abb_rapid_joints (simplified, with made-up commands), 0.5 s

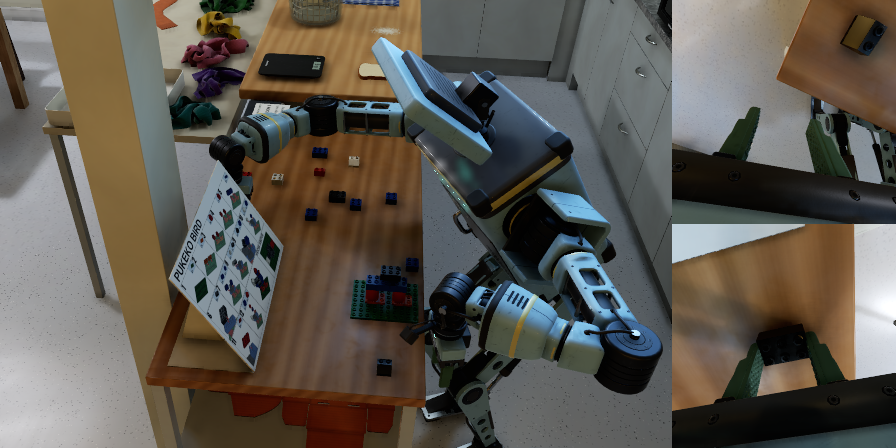R joints 114 42 -81 68 82 -92 -40, 631 -354 19, -1 -1 -100, 91 -42 0, 46. L joints 144 82 -109 135 94 -90 39, 361 354 72, 0 0 -100, -23 -97 0, 52. Torso joints 328. Base. Camera 883 1119 1164, -28 -73 -62, -94 34 1
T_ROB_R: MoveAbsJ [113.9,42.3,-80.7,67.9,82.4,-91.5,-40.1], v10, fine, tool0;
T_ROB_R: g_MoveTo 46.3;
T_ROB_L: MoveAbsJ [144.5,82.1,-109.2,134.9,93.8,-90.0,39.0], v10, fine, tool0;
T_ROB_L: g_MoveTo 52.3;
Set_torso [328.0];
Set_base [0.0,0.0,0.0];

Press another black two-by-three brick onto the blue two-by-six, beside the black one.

T_ROB_R: MoveAbsJ [117.2,47.0,-79.7,86.6,85.6,-96.8,-27.7], v200, fine, tool0;
T_ROB_R: g_MoveTo 36.3;
T_ROB_L: MoveAbsJ [144.3,82.1,-109.4,134.9,93.6,-89.8,39.0], v10, fine, tool0;
Set_torso [329.4];
Set_base [0.0,0.2,0.0];
